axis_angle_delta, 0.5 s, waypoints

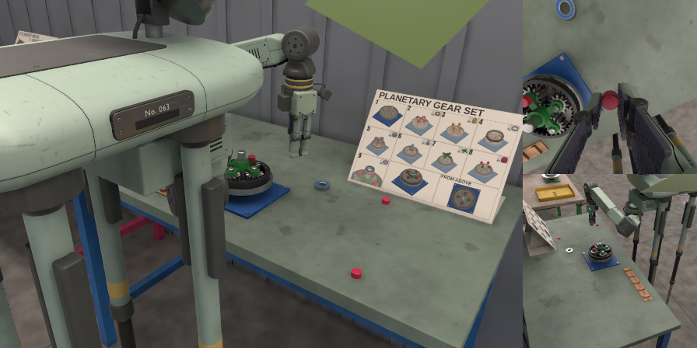R 518 -53 191, 1 0 -100, -50 -87 0, 20. Base. Camera -328 -575 600, 72 54 -44, 60 -80 1

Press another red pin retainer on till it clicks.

position: -3.1 15.2 -3.3; rotation: 0.04 0.02 -1.00 8.9; gripper: 0.8
base: 0.0 0.0 0.0
